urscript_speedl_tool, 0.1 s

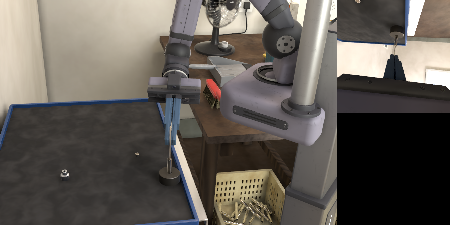R 18 525 888, -6 44 -89, 100 -2 -7, 2. Camera 634, 1 46 89, 100 -3 0

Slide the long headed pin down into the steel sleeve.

speedl(in_tool([0.022, 0.002, 0.012, 0.00, 0.00, 0.00]), a=5)
rq_move(255)
